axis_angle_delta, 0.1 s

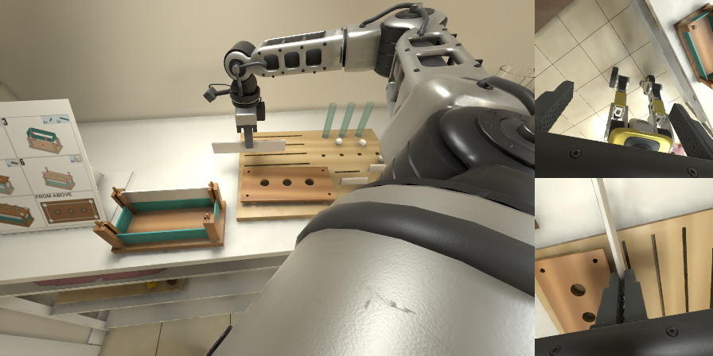R 432 -377 964, 0 -1 -100, 70 -72 0, 4. L 365 171 1254, 0 0 -100, 0 -100 0, 110. Base. Head -49 48. Camera 91 -60 1333, 44 -51 -74, -76 -65 0

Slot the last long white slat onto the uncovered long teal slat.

right position: -0.4 5.5 1.6; rotation: 0.88 0.48 0.01 0.3; gripper: 0.0
left position: 0.0 0.0 0.0
base: 0.0 0.0 0.0
